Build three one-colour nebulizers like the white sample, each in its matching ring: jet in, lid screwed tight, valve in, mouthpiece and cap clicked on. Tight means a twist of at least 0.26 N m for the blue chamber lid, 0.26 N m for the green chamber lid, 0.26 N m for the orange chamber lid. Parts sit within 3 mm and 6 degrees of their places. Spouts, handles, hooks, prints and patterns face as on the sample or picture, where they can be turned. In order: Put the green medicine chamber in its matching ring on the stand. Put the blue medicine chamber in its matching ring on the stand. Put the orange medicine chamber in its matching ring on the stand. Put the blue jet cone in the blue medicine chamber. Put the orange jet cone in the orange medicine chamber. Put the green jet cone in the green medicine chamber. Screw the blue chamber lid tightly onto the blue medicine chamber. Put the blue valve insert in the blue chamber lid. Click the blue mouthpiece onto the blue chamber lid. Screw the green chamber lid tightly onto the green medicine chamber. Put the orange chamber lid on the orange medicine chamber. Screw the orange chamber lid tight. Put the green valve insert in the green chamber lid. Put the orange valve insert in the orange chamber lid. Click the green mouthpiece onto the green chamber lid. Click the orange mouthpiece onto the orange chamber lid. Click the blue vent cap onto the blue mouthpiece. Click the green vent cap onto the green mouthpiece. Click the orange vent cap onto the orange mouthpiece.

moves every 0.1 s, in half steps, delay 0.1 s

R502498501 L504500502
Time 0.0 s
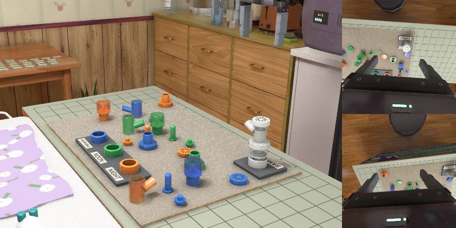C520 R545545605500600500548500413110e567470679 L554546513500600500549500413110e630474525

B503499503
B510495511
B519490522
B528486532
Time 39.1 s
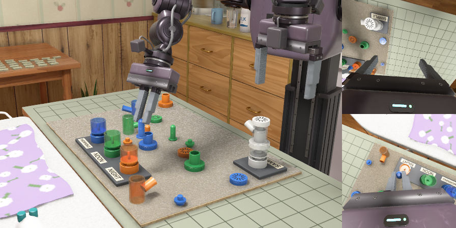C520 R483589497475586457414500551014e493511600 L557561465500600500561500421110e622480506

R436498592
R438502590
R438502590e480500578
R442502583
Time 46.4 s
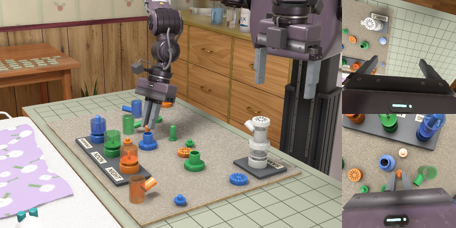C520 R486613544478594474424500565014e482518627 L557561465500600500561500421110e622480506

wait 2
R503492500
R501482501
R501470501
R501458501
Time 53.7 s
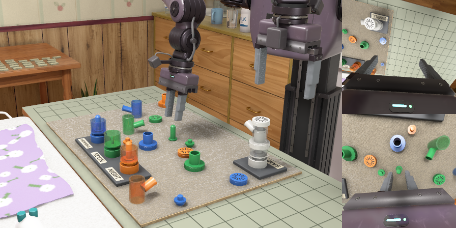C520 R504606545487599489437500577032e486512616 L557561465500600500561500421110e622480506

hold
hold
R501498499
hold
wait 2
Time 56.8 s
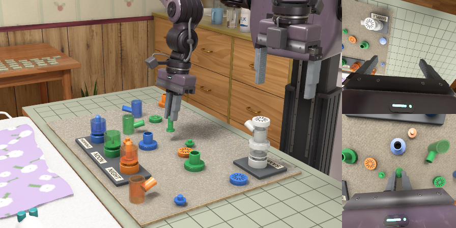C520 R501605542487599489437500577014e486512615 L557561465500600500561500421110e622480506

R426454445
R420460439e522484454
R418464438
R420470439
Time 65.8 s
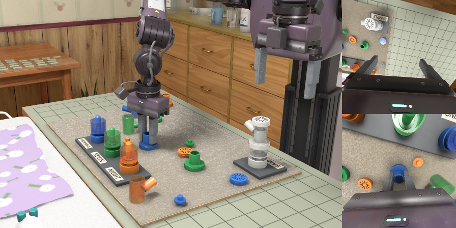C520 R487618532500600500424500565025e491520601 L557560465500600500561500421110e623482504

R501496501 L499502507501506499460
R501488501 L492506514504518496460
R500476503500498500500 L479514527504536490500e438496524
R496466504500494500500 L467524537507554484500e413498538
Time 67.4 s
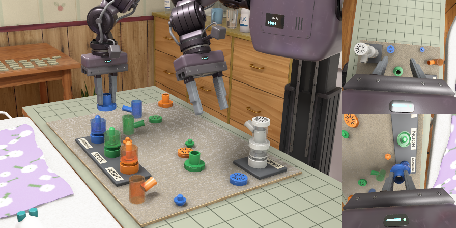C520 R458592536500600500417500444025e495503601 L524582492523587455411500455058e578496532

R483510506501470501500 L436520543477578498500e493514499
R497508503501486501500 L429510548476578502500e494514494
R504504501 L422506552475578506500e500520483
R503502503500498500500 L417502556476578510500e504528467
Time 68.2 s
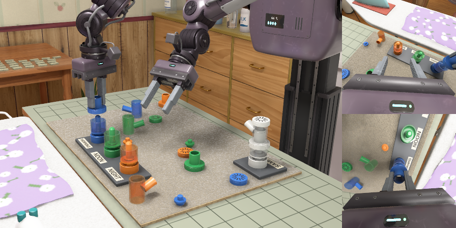C520 R453594537500600500435500424025e496505598 L489588515448563442425501567058e579503523

L420500568489578523500e525516460
L425498569493576524500e522540454
L437508559496566521500e514562460
L453524543499552518500e502574475
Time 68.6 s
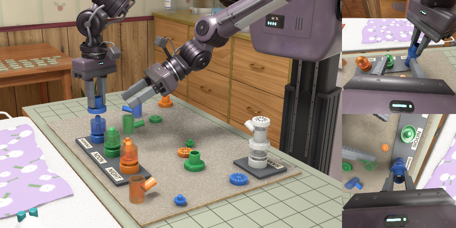C520 R453594537500600500435500424025e496505598 L471588530415548477474500597058e584508515

L472544529499534513500e500584483
Re503510491 L490564513499518507500e500594489
L501570501e506592491
L504562499e503578500
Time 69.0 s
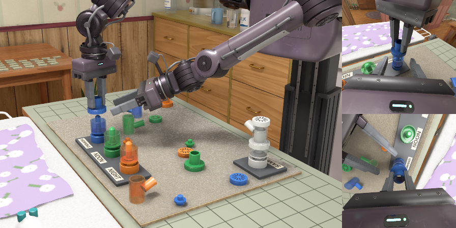C520 R453594536500600500435500424025e495505599 L463598537408540500501500600058e585525510

L504546499e499550507
L503526500e497526509
L504512501
hold
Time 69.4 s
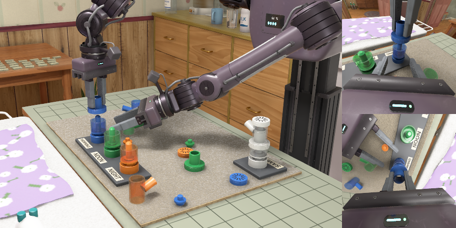C520 R453594536500600500435500424025e495505599 L464609537408539501501500600058e585536511

hold
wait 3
R507498501 L504496499
hold
hold
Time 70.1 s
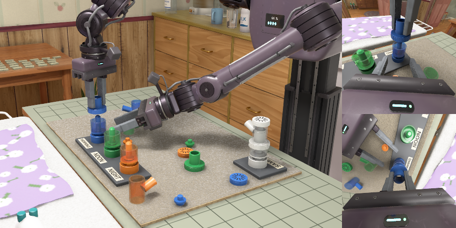C520 R453594536500600500435500424025e495505599 L464609537408539501501500600058e585536511

hold
R504502501
R506508503
R506516503
R504520501
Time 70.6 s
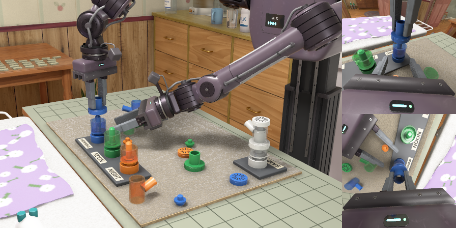C520 R453595536500600500435500424025e495506599 L464609536408539501501500600058e585536511

R504520501
R504518501
R504514501
R503512503e498524493
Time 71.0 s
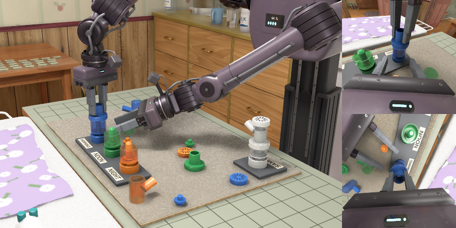C520 R453600536500600500435500424025e495508598 L464609536408539501501500600058e585536511

R506510503e497526494
R506512503e500524492
hold
hold
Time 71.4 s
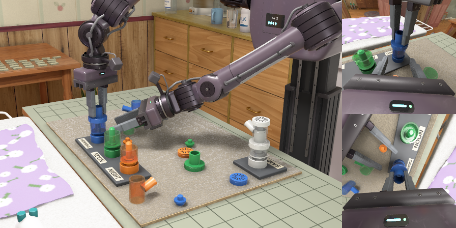C520 R453601536499600500435499424025e494510599 L464609537408539501501500600058e585536511

hold
R510506504
R510500504
R507494504500500497500
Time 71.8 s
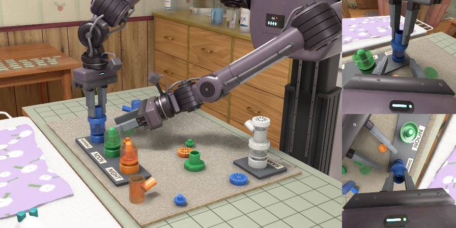C520 R453601536499600500435499424025e494511598 L464609537408539501501500600058e585536511

R506490503
R506488503 L503496500
hold
hold
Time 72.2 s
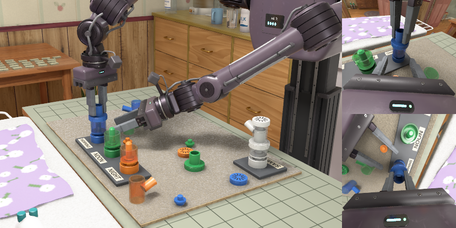C520 R453599536500600500435500424025e494510599 L464609536408539501501500600058e585536510

R503498503
hold
hold
R504500501
R504504501
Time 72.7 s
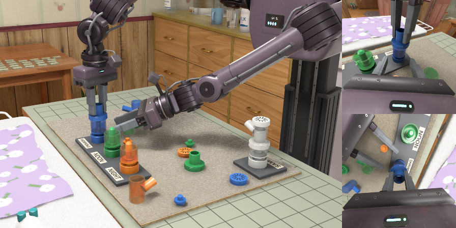C520 R453599537500600500435500424025e494510599 L464609536408539501501500600058e585536510

R506506503
R506508503
R504512501
R504514501
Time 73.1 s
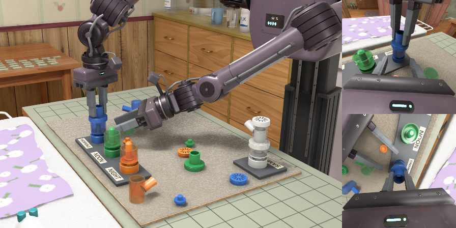C520 R453601536500600500435499424025e494510599 L464609536408539501501500600058e585536511

hold
hold
R507508504
R510500504
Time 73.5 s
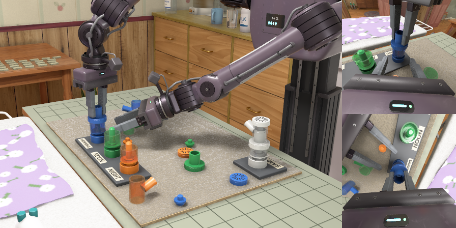C520 R453601536498600499435498424025e494511599 L464609536408539501501500600058e585536511

R509494503
R506490503
hold
hold
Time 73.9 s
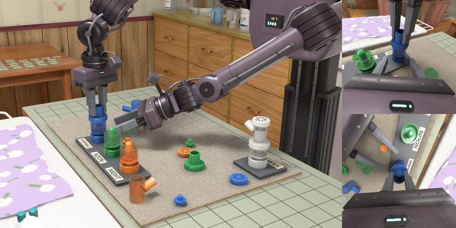C520 R453600536500600500435500424025e494510599 L464609536408539501501500600058e585536511

R506496503
hold
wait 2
R504500501
R504502501
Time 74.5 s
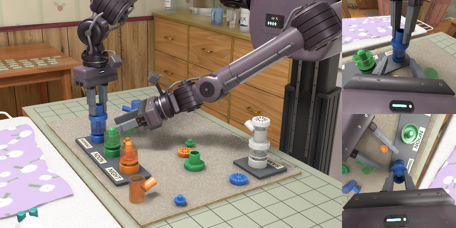C520 R453599536500600500435500424025e494510599 L464609536408539501501500600058e585536510

R504506501
R504508501
R506510503
R506512503
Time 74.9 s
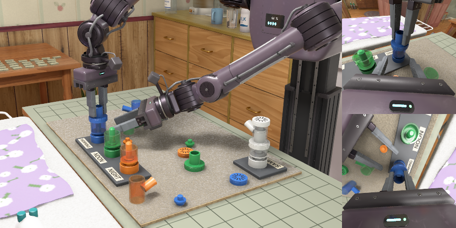C520 R453601536500600500435500424025e494510599 L464609536408539501501500600058e585536510

R506514503
hold
hold
hold
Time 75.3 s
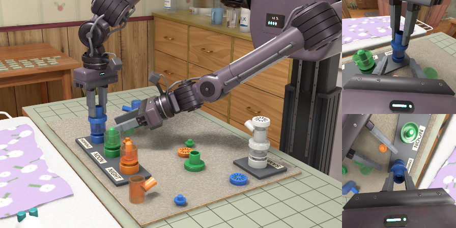C520 R453601537498600500435499424025e494511599 L464609537408539501501500600058e585536511

hold
R510506501
R510500501
R507494501
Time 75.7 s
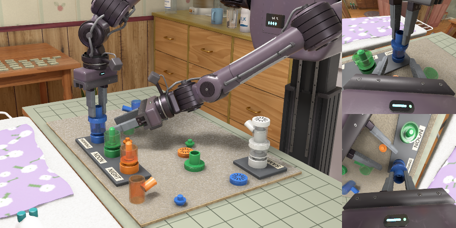C520 R453601536499600500435499424025e494510599 L464609537408539501501500600058e585536511

R506490503
hold
R506494503
hold
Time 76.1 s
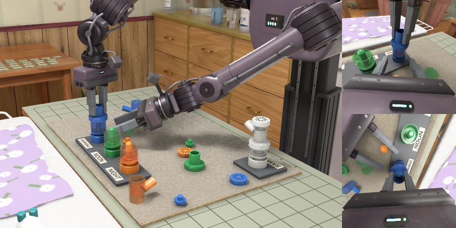C520 R453600536500600500435500424025e494510599 L464609536408539501501500600058e585536510

hold
R503500503
R503502503
R503506503
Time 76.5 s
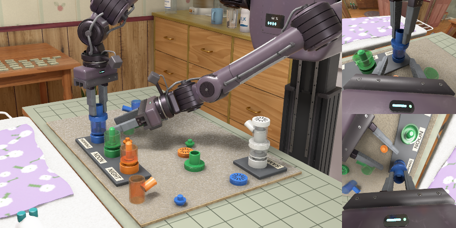C520 R453600536500600500435500424025e494510599 L464609536408539501501500600058e585536510

R504508501
R504510501
R504510501
R504506501
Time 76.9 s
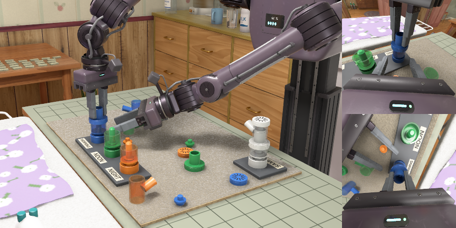C520 R453602536500600500435500424025e494511599 L464609536408539501501500600058e585536511

hold
hold
L496502499
L489504500
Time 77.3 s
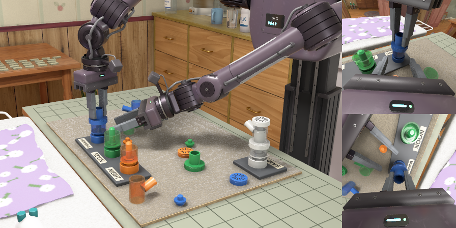C520 R453602536500600500435500424025e494511598 L464609536408539501501500600058e585536511

L479508502
L470510499e488534524
L467506499e489538526
L472504498
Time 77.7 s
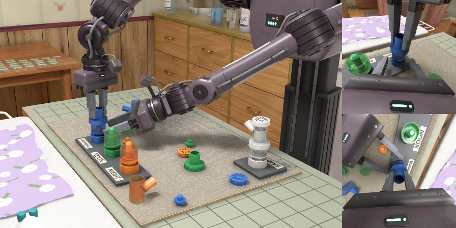C520 R453602536500600500435500424025e494511598 L458611536408539501501500600058e583540514

L480500500
L489498500
L494496500
hold
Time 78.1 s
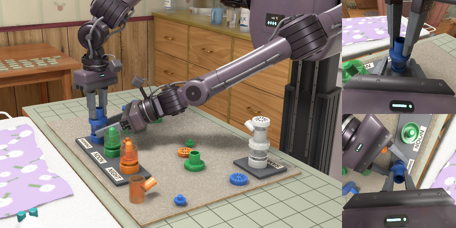C520 R453602536500600500435500424025e494511598 L453612536408539501501500600058e581544518

hold
L504498501501500501479
hold
hold
hold
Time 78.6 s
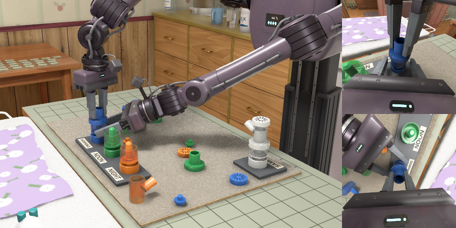C520 R453602536500600500435500424025e494511598 L453611537408539501501499600058e580544519

hold
hold
L503498500
hold
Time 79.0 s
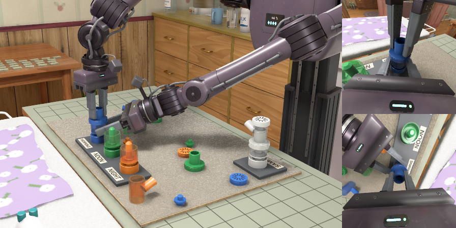C520 R453602536500600500435500424025e494511598 L453611536408539501501500600040e580544519

L503498500500500500494
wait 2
R504504501500516500500
R504504501500536500500
R504504501500564500500
R504504501500590500500
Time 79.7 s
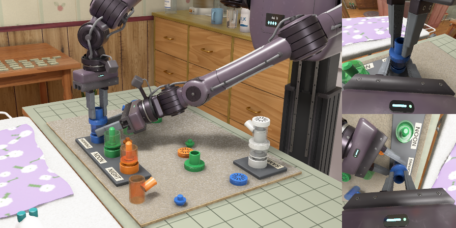C520 R453602536500600500422500438025e494512598 L453611536408539501501499600040e580544519

R504504501499604499500
R506504503499606499500
R506504503500604500500
R506504503500606500500e504514490
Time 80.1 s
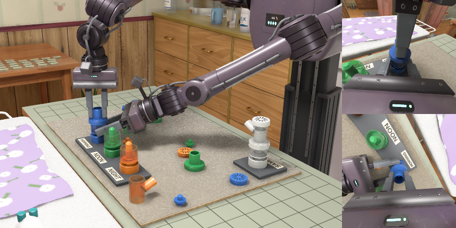C520 R453602536500600500400500509025e493516598 L453611536408539501501500600040e580544519

R504504501500606500500
R504504501500606500500e505510489
R504504501500606500500e504502493
R506504503500604500500
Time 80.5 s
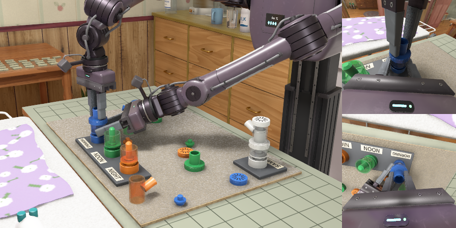C520 R453602536500600500437500578025e493518598 L453611536408539501501500600040e580544519

R506504503500604500500e504504493
R504504501500606500500
R504502501500606500500e505510489
R504502501500606500500e507506487
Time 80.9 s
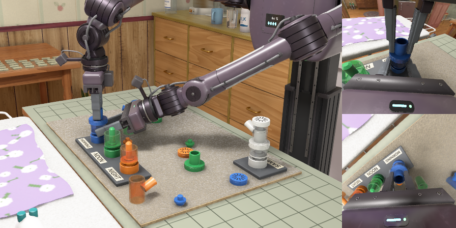C520 R453602536500600500511500599025e492517598 L453611536408539501501500600040e580544518

R506502503500606500500
R506502503501604501500e505510489
R506502503500604500500e508504486
R506502503500606500500e507500490
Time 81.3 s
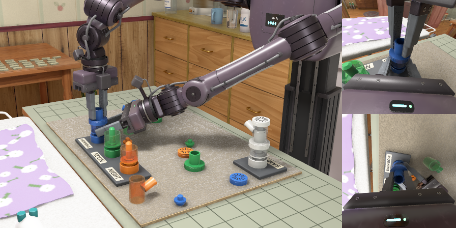C520 R453602536500600500578500563025e492518598 L453611536408539501501499600040e580544519

R506502503500606500500
R506502503500606500500e505510489
R504502501500606500500e507502487
R504502501500604500500
